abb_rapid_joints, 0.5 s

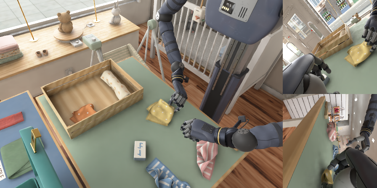R joints -5 37 -67 96 -96 -20 67, 301 -48 819, 73 11 -67, 10 96 26, 17, tips 15 24 124, 15 70 126, 7 44 74, -10 40 66, -21 39 60. L joints 21 50 -54 95 112 -36 -80, 425 136 918, 10 -36 -93, -23 90 -38, 30, tips 15 -16 124, 15 -78 125, 7 -44 75, -10 -40 66, -22 -40 59. Torso joints 878. Base. Camera 872 329 1604, -46 -51 -72, -76 65 3
T_ROB_R: MoveAbsJ [-5.1,37.3,-67.3,96.4,-96.5,-20.2,67.2], vmax, fine, tool0;
T_ROB_R: g_MoveTo 17.4;
T_ROB_R: Set_thumb [14.6,24.3,124.1];
T_ROB_R: Set_index [15.4,69.8,125.5];
T_ROB_R: Set_middle [6.5,43.5,74.3];
T_ROB_R: Set_ring [-9.7,40.4,66.1];
T_ROB_R: Set_little [-21.2,38.5,59.5];
T_ROB_L: MoveAbsJ [20.6,50.4,-54.2,94.8,111.9,-35.6,-80.2], vmax, fine, tool0;
T_ROB_L: g_MoveTo 29.7;
T_ROB_L: Set_thumb [15.2,-15.9,124.3];
T_ROB_L: Set_index [15.1,-77.7,125.0];
T_ROB_L: Set_middle [6.6,-43.5,74.5];
T_ROB_L: Set_ring [-9.9,-39.7,66.0];
T_ROB_L: Set_little [-21.8,-39.5,59.0];
Set_torso [877.9];
Set_base [0.0,0.0,0.0];

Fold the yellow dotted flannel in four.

T_ROB_R: MoveAbsJ [-5.0,37.2,-67.3,96.3,-96.5,-20.2,67.3], vmax, fine, tool0;
T_ROB_R: g_MoveTo 8.0;
T_ROB_R: Set_thumb [15.1,30.6,124.0];
T_ROB_R: Set_index [15.4,61.6,125.6];
T_ROB_R: Set_middle [6.4,43.6,73.9];
T_ROB_R: Set_ring [-9.8,40.6,65.7];
T_ROB_R: Set_little [-21.0,38.5,59.4];
T_ROB_L: g_MoveTo 29.8;
T_ROB_L: Set_thumb [15.2,-16.0,124.3];
T_ROB_L: Set_middle [6.6,-43.6,74.6];
T_ROB_L: Set_little [-21.4,-39.6,58.6];
Set_base [-0.1,0.0,0.0];
